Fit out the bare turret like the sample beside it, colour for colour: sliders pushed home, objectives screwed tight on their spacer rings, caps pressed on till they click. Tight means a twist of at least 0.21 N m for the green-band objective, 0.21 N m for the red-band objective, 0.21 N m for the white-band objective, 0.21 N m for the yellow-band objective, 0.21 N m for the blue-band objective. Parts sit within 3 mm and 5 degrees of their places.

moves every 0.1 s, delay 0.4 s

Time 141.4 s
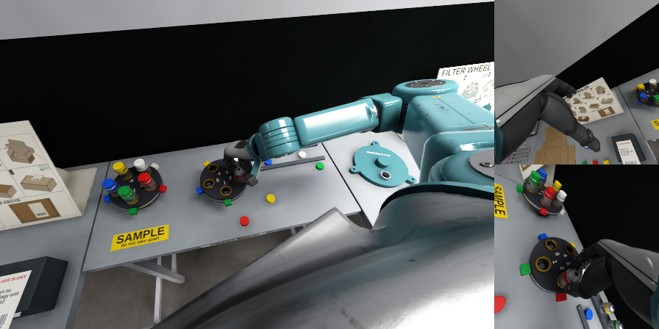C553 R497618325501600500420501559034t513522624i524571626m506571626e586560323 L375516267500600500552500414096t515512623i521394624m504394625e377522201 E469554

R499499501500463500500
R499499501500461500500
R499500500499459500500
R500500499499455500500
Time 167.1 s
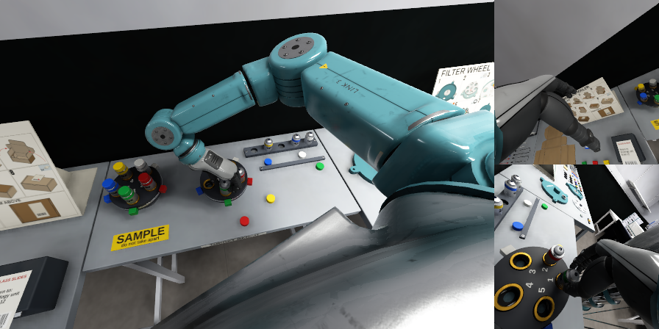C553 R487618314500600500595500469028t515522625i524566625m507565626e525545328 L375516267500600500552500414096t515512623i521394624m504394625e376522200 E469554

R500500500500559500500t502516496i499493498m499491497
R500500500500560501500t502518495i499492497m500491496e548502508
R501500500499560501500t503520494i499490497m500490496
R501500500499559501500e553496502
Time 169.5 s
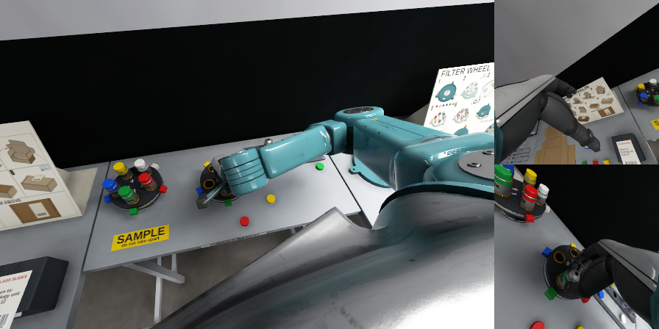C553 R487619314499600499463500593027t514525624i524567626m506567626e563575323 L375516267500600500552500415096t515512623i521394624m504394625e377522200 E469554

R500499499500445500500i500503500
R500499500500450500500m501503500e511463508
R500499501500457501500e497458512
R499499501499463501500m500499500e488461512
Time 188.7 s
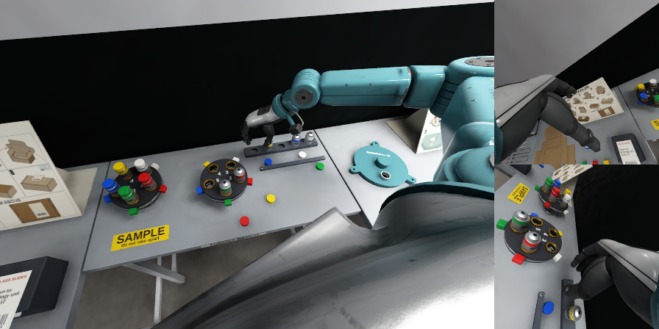C553 R511614350501600500405501531040t515519624i524574625m507574625e598548319 L375516267500600500552500414096t515512623i521394624m504394625e377522200 E469554

R512514518501485500500
R507510510501491500500
R503506505501496500500
R502504502
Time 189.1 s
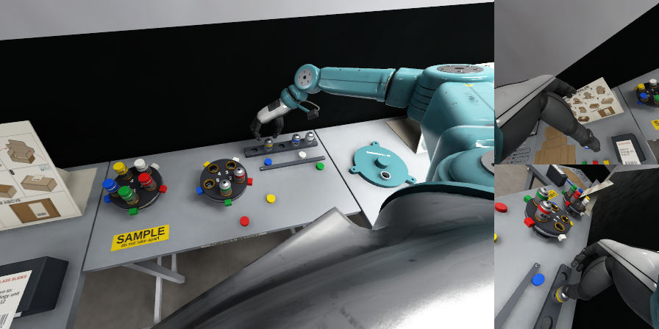C553 R520622366500600500400500492040t515519624i524574625m507574625e592552322 L375516267500600500552500415096t515512623i521394624m504394625e377522200 E469554

R501503501
R500501501
hold
hold
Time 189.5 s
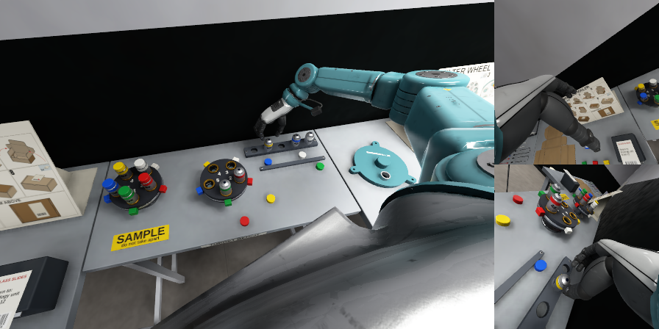C553 R523626370499600500402499480040t515519624i524574625m507574625e586556324 L375516267500600500552500415096t515512623i521394624m504394625e377522200 E469554

hold
R500509500499499500500
R499518501t500503500i500498500m500497500
R499521501t500505500i500495500m500495500
R500519501t500505500m500495500
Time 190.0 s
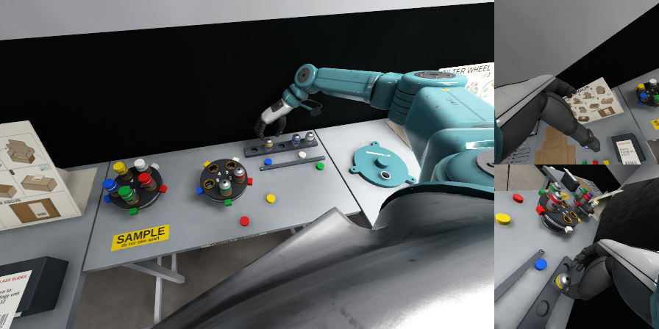C553 R523626370500600501402500480040t515519624i524574625m507574625e586556324 L375516267500600500552500414096t515512623i521394624m504394625e377522200 E469554

R500512500t500505500i500495500m500495500
Rt500504500i500495500m500495500
Rt500505500i500495500m500495500
Rt500501500i500499500m500499500
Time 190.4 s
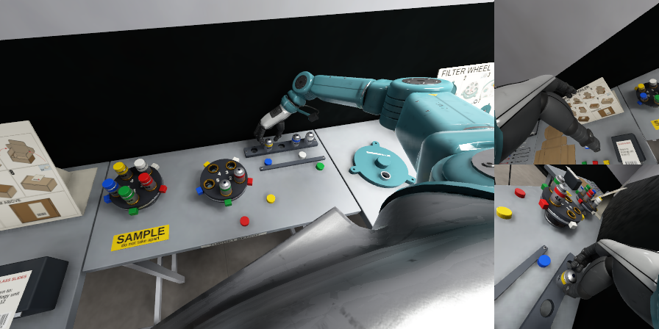C553 R523632370500600500402500479036t515521624i524572625m507572625e583559324 L375516267500600500552500415096t515512623i521394624m504394625e377522200 E469554

Rt501509498i499497499m499497498
Rt502517495i499494498m499493497
Rt502522493i499490497m499490496
hold
Ri498489497m500489496
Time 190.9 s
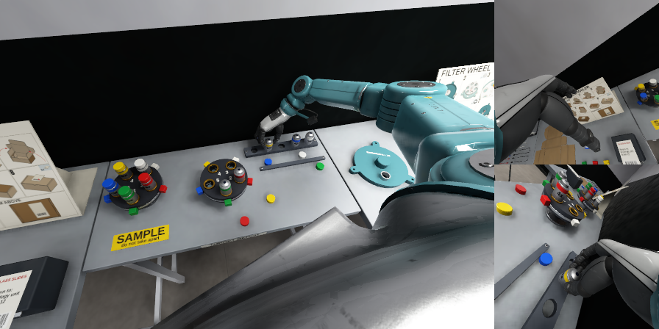C553 R523635370500600500402500479027t515524625i524566626m507567626e582561325 L375516267500600500552500414096t515512623i521394624m504394625e377522200 E469554

Ri498489497
R500498500
R500489500e503491502
R500479498500498500500
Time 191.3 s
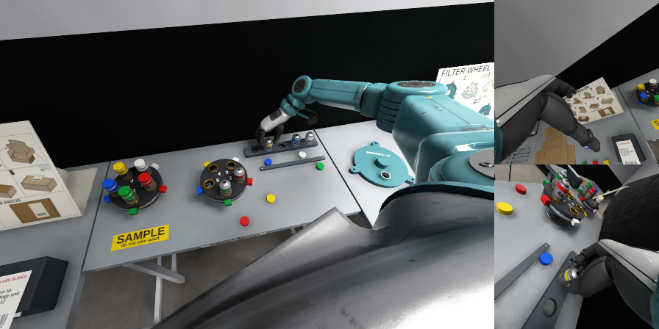C553 R523636370500600500402500479024t515527624i524566625m506567625e582561324 L375516267500600500552500415096t515512623i521394624m504394625e377522200 E469554

R499475484500491500500
R495475470500481500500
R486476466500470499500
R475478468499461499500
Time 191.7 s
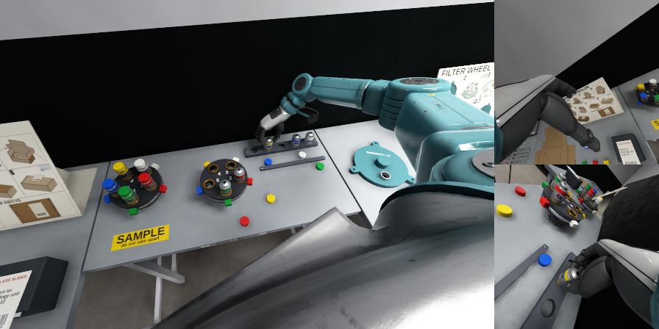C553 R523633370500600500402500479024t515527624i524566625m506567625e583560325 L375516267500600500552500414096t515512623i521394624m504394625e377522200 E469554

R467481471499457500500
R463483474499456500500e453498516
R463485477500456500500e446496515
R462487478500457500500e442496511
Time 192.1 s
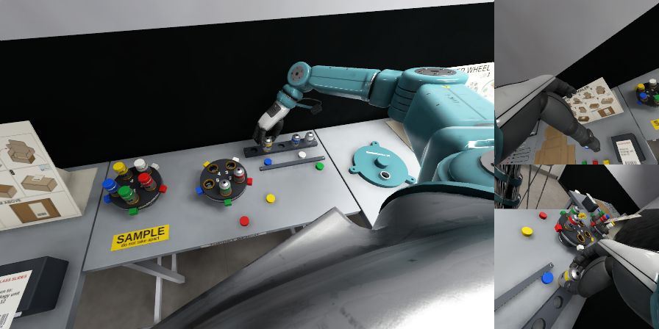C553 R519622359500600500415501448024t515527624i524566625m506567625e585555325 L375516267500600500552500415096t515512623i521394624m504394625e376522201 E469554

R461489479500457499500e439497506
R461490481500457499500e436496501
R461492482500457500500e435495495
R461494482500458500500t500520494e436493489
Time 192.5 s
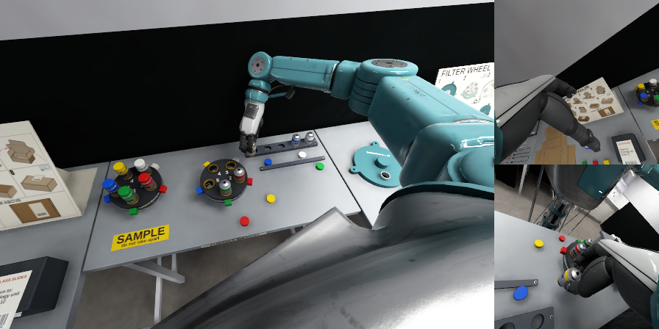C553 R504615348500600500464500407024t515527624i524566625m506567625e567554331 L375516267500600500552500415096t515512623i521394624m504394625e377522200 E469554

R464498484500461500500
R468502487500467500500
R479505491500478500500
R489506495501488500500
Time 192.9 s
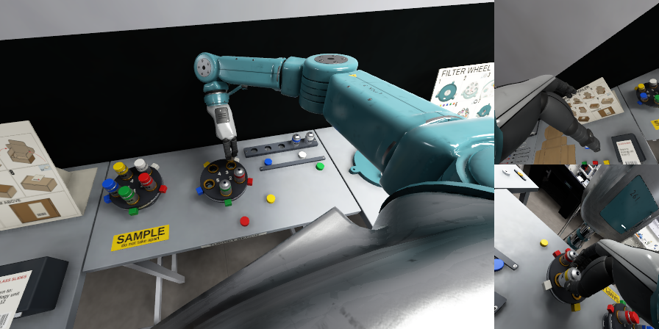C553 R487612340500600500528500404024t515527624i524566625m506567625e540553331 L375516267500600500552500415096t515512623i521394624m504394625e377522200 E469554

R496505499501494500500
R498503500
R499502500
hold
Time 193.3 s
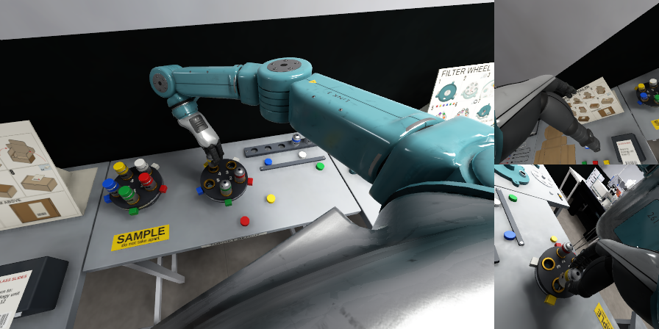C553 R476612335501600499563499423024t514527624i524566625m506567625e519552324 L375516267500600500552500415096t515512623i521394624m504394625e377522201 E469554

hold
hold
hold
R500500500
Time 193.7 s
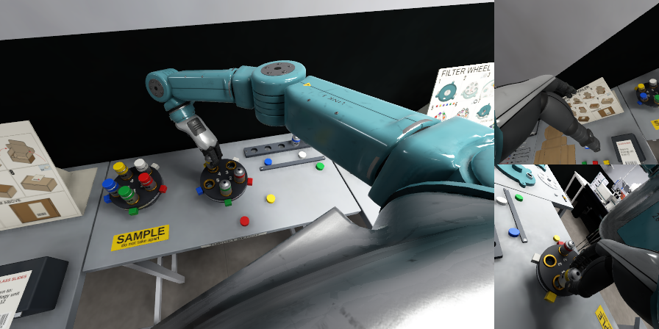C553 R475614335501600500567500426024t514527624i524566625m506567625e516552323 L375516267500600500552500414096t515512623i521394624m504394625e377522200 E469554

R501502501499501500500
R501504501
R500505501
R500505500
R500505500t503520494
R500505500
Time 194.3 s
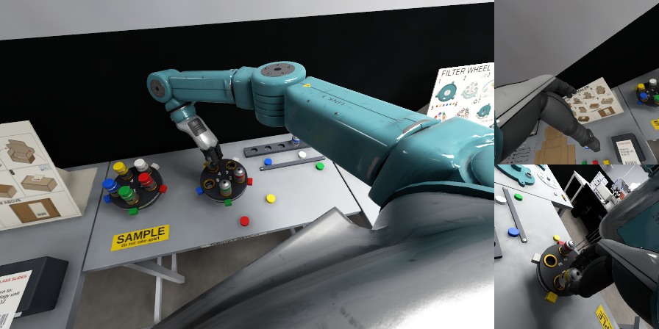C553 R475615335501600499567499425024t514527624i524566625m506567625e516553323 L375516267500600500552500415096t515512623i521394624m504394625e377522200 E469554

R500506500
R500505500
hold
hold
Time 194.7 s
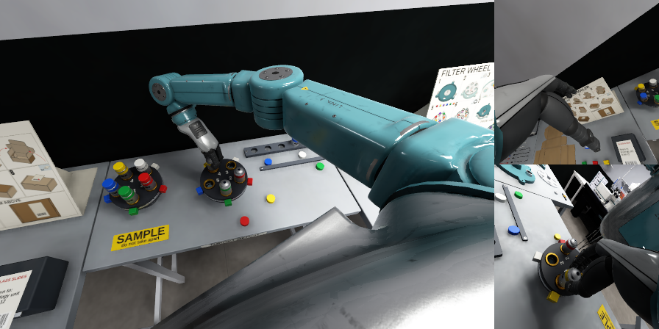C553 R475617335501600499567499425024t514527624i524566625m506567625e516554322 L375516267500600500552500415096t515512623i521394624m504394625e377522200 E469554

R500500500
hold
hold
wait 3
R500500499501515501500
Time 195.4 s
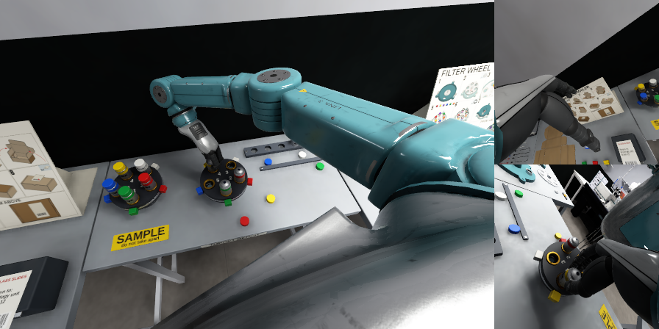C553 R475619335501600499567499425024t515527624i524566625m506567625e515555322 L375516267500600500552500414096t515512623i521394624m504394625e377522200 E469554

R500500499501531501500
R500501499500545501500
R500501499500554501500e546508517
R500500500500558501500
R500500500499559501500
R500500500499560501500e562506508
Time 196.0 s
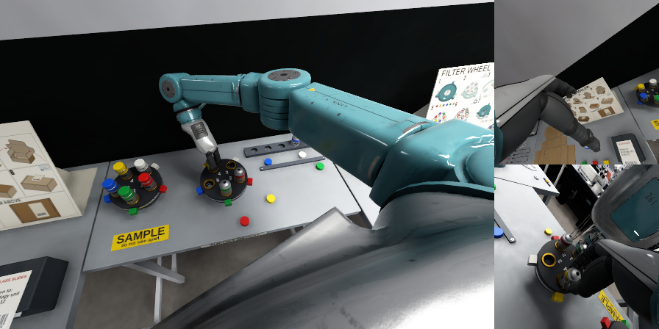C553 R475619335500600500549500413024t515527624i524566625m506566625e519556324 L375516267500600500552500414096t515512623i521394624m504394625e377522200 E469554

R500500500499559500500
R500500500499554500500
R500500500500549501500
R500500500500545501500
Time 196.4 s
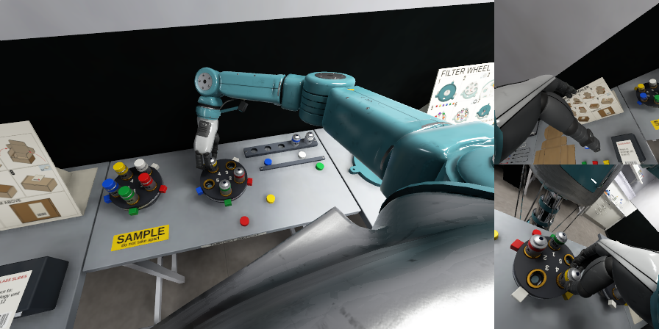C553 R475619335500600501458501409024t515527624i524566625m506566625e542560330 L375516267500600500552500414096t515512623i521394624m504394625e376522200 E469554

R500500500499543501500e523503495
R500500500499542500500e516520490
R500501499500545500500e508537484
R500500500500551500500e498544480
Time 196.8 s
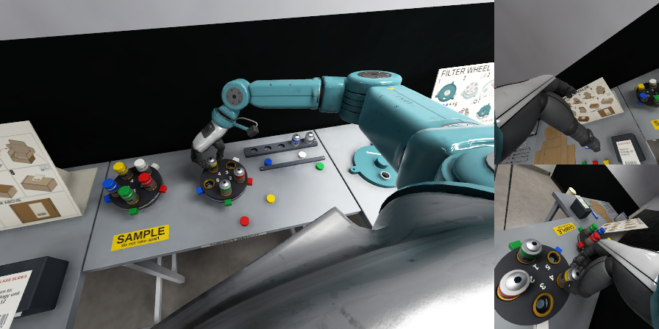C553 R475619335500600501406501466024t515527624i524566625m506566625e563559330 L375516267500600500552500414096t515512623i521394624m504394625e376522200 E469554

R500500501500556500500
R500501501500558500500
R500501501500555500500t501511497i499494498m500494498
R500500501500547500500t500501500i500499500m500499500
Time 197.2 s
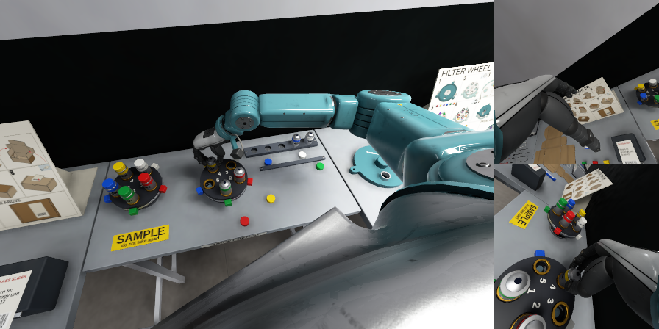C553 R475619334500600500405500530024t514527624i524566625m506567625e570567326 L375516267500600500552500414096t515512623i521394624m504394625e377522200 E469554

R501499500500526499500t500499500i500501500m500501500
R501498500500496499500t500499500i500502500m500502500
R501497500501469499500t500499500i500502500m500502500
R501498500501451499500t500498500i500503500m500503500
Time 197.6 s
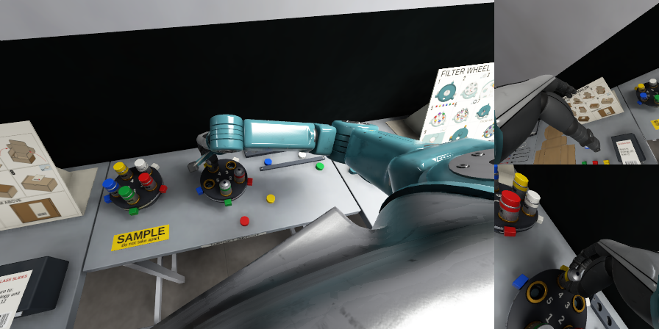C553 R475619335499600500448500586024t515526624i524566625m506566625e561581320 L375516267500600500552500415096t515512623i521394624m504394625e377522200 E469554

R500500499500443499500t500496500i500505500m500505500e534472513
R500501499499442500500e525466515
R500500499499444500500t501498500e512458518
R500499501500451501500i500502500e500460517
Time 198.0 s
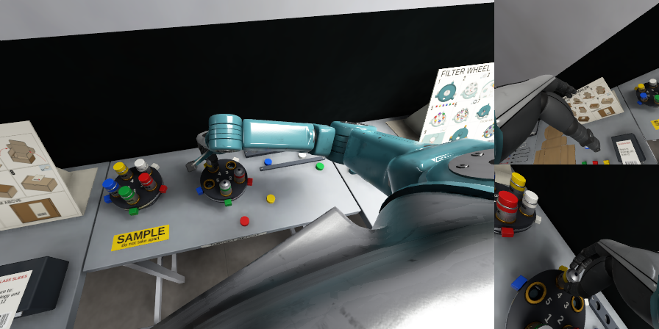C553 R475618335500600501442499581030t514524624i524568625m506569625e560582320 L375516267500600500552500414096t515512623i521394624m504394625e376522200 E469554

R500499503500456501500
R500500502499456500500
R500500500499454500500
R499499500500452500500
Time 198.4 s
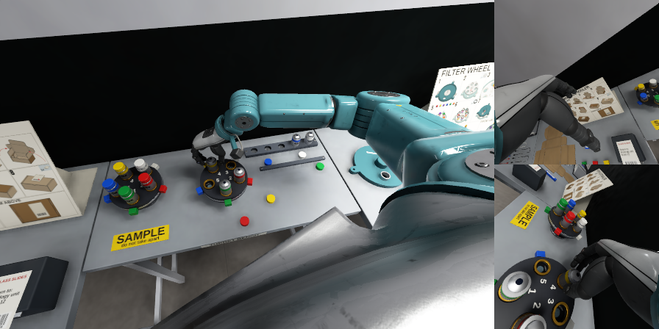C553 R475618334501600501401501512037t515521624i524572625m506573625e570567326 L375516267500600500552500414096t515512623i521394624m504394625e376522200 E469554

R499500500500447500500
R499500500500443499500e444494501
R499500500501441499500
R500500500501440499500
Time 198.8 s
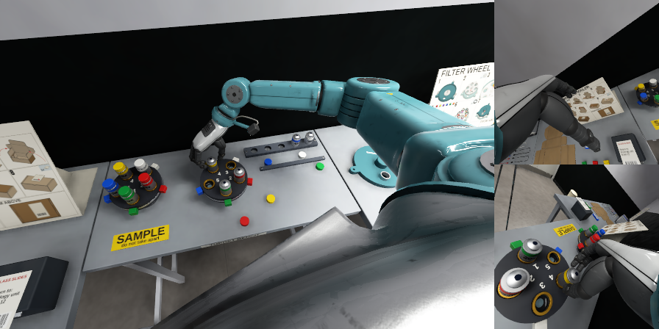C553 R475618335500600500415500448038t515520624i524574625m506573625e563562329 L375516267500600500552500415096t515512623i521394624m504394625e377522200 E469554

R500500499501440499500
R500500500501442499500t500503500i499497500m500497500e447487484
R500501500501450499500t500505500i499495500m500495500
R501503501502464498500t500505500i500495500m500495500
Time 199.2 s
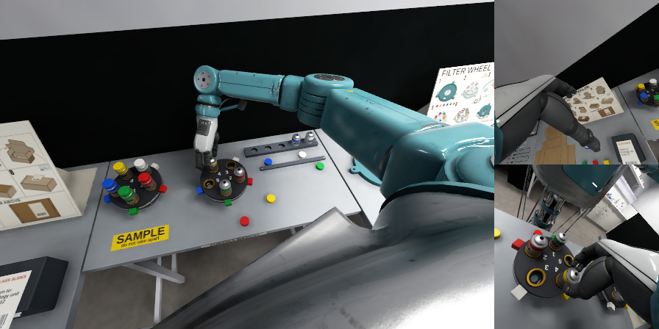C553 R475618335499600500482500402038t515520624i524574625m506573625e541561329 L375516267500600500552500415096t515512623i521394624m504394625e377522200 E469554

R501503501502493499500t500505500i500495500m500495500
R501501501501522499500t500499500i500495500m500495500
R501501501500543500500i500495500m500495500
R500501500500554500500t500502500i500499500m500499500e544508515
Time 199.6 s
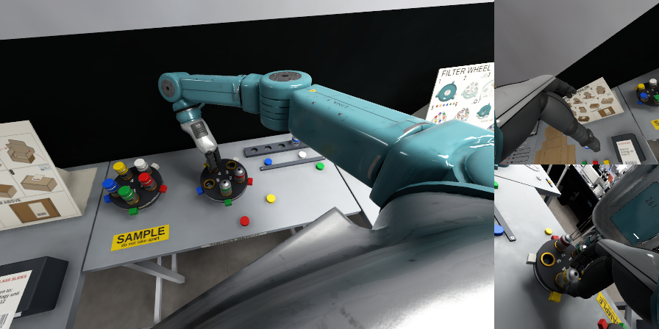C553 R475618334499600499557500418032t515523624i523570625m506570625e520556324 L375516267500600500552500415096t515512623i521394624m504394625e377522201 E469554

R500500501500559500500t501511498i499497499m500497498
R500499501500560501500t502519496i499493498m500493497
R500500501499560501500t503522494i498490497m500490496e564508507
R501499500499559501500
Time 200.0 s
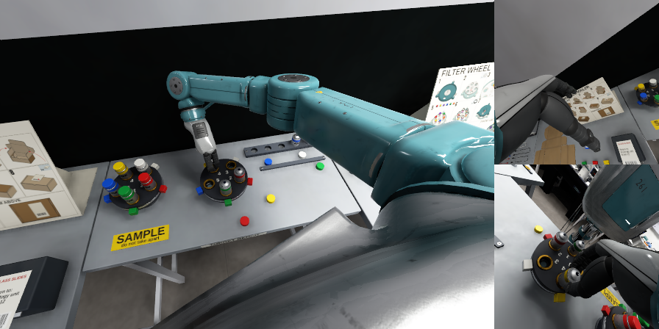C553 R475619335500600501522501403028t515523625i524566626m506566626e524558325 L375516267500600500552500414096t515512623i521394624m504394625e377522201 E469554

R500499500499555501500t503521494i498488497m499488496
R500499500500551501500t503520494
R500499500500548501500
R500500499500545502500e525503494
